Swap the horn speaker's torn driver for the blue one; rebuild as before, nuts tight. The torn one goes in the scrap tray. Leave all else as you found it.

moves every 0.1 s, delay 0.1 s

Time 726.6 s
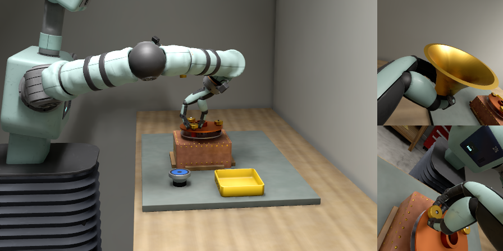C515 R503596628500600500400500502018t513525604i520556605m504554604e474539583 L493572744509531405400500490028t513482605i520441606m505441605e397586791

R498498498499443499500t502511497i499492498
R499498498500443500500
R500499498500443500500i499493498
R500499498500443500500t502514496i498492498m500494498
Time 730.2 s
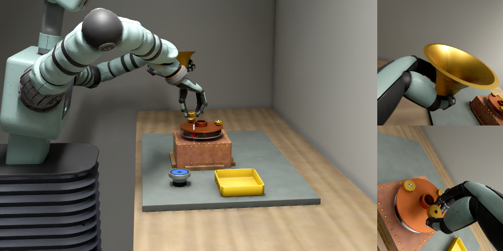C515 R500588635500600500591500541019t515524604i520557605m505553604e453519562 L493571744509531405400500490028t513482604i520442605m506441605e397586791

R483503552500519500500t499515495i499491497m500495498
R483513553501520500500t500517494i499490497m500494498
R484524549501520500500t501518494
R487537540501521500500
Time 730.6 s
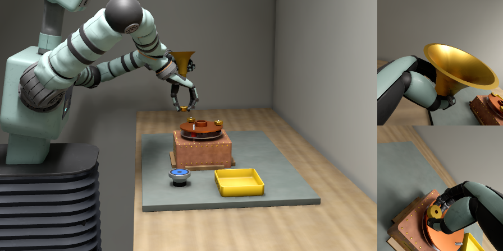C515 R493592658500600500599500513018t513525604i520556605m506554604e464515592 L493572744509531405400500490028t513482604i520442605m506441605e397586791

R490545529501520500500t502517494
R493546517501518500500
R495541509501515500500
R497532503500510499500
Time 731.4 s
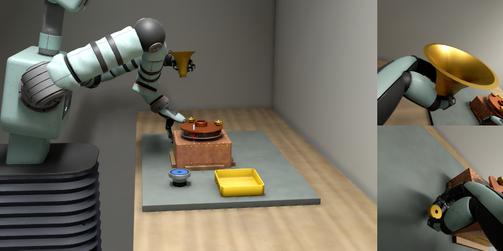C515 R489620670500600499597500475018t513525604i520557605m506554604e471531617 L493571744509531405400500490028t513482604i520442605m506441605e397586791

hold
hold
R499503499
R499508499
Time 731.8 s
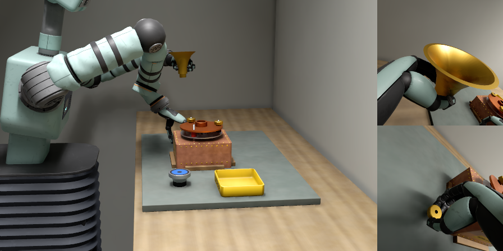C515 R489620670500600500597500475019t513524604i520556605m506554604e472531617 L493571744509531405400500490028t513482604i520442605m506441605e397586791

R499507499
R499505498t501509498i499495499m500497499
R499502498t500503500i500498500m500499500
Rt500499500i500501500m500501500
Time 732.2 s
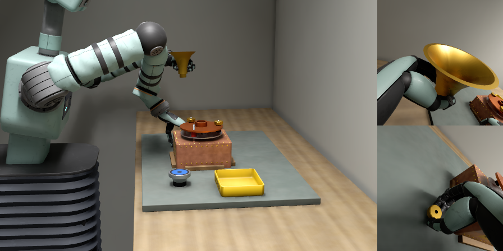C515 R489624670500600500597500475019t513524604i520557605m506554604e472533618 L493571744509531405400500490028t513482604i520442605m506441605e397586791

Ri500501500m500501500
Rt500498500i500502500m500502500
Rt500497500i500502500m500502500
Rt500492500i500506500m500506500
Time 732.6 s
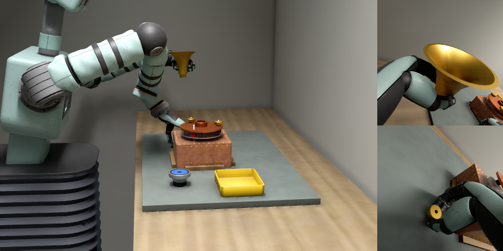C515 R489624670500600500597500475022t513523604i520559605m506556605e472533618 L493572744509531405400500490028t513482604i520442605m506441605e397586791

Rt500491500i500507500m500506500
Rt499492500i500507500
R499498499m500501501 Lt500486497m499505498
R500491499500501500500t499500500
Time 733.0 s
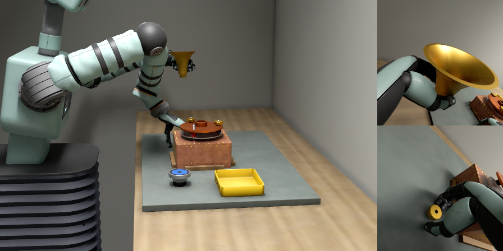C515 R489624670500600500597500475037t513514604i520565605m506562605e472533618 L493571744509531405400500490028t513482604i520442605m506441605e397586791

R500483499500505500500t500504500i500499500
R499477499500519500500t501512499i500495500m500497499
R499472499500534500500t500502500i500498500m500501500
R500470498499542500500i500497500m500501500
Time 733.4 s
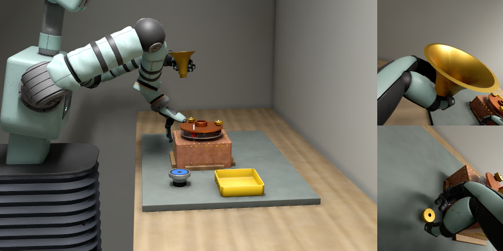C515 R489616670500600500589500455030t513520604i520564605m506561605e470529621 L493571744509531405400500490028t512482604i520442605m505441605e397586791

R500470497499544500500
R501470495500545500500
R503470493500545499500
R504471490500544500500t500499500
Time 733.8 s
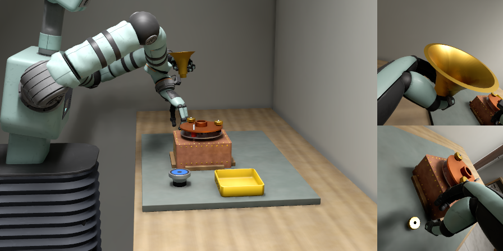C515 R490603669500600500541500409032t513517604i520562605m506562605e466525626 L493572744509531405400500490028t512482604i520442605m505441605e397586791

R505472487500544500500
R507476484500545500500
R508480480500544501500 Lt503486497
R510487477505540508500
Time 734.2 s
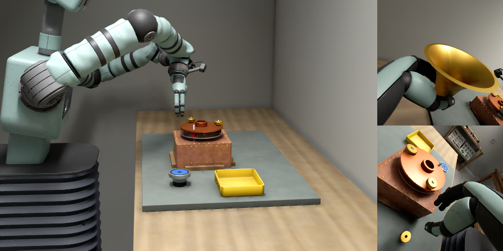C515 R493592663500600501473501404033t512517604i520562605m506562605e467525624 L493571744509531405400500490028t512482604i520442605m505441605e397586791

R512493476512536514500
R511499475520531517500e522526452
R509504475525528517500e519531441
R508507476528527514500e513532438
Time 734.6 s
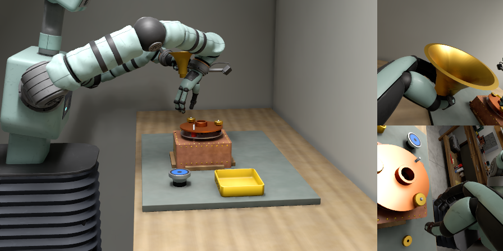C515 R498590654484595526427506432033t512517604i520562605m506562605e475535603 L493572744509531405400500490028t513482604i520442605m505441605e397586791

R506507479527524511500
R502503487517514506500
hold
hold
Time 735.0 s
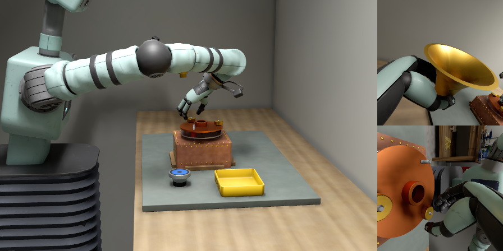C515 R501592648483579559410512458033t512517604i520562605m506562605e476543586 L493571743509531405400501490028t513482604i520442605m505441605e397586791

R498499501500500500500
hold
hold
hold
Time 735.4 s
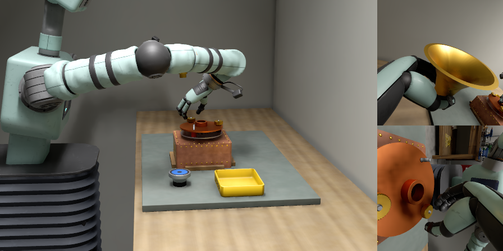C515 R501592649483579559410512458033t512517604i520562605m506562605e476543586 L493572744509531405400500490028t513482604i520442605m505441605e397586791

hold
R498499500
R497500499
hold
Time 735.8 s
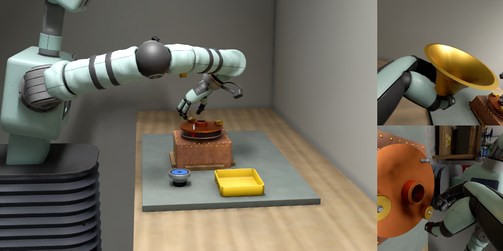C515 R501592649483579558410512458033t512517604i520562605m506562605e476543586 L493571744509531405400500490028t513482604i520442605m505441605e397586791

hold
hold
hold
R499502500
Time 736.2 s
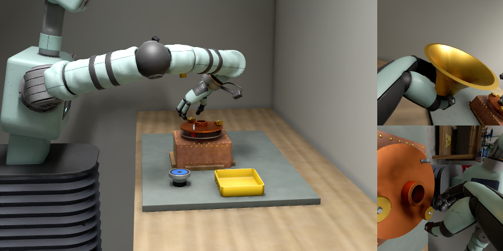C515 R500593649483579559410512458033t512517604i520562605m506562605e476543585 L493571744509531405400500490028t513482604i520442605m505441605e397586791

R499506500
R499508500
R498507500t500502500i500498500m500497500
R498504499t500505500i500496500m500495500
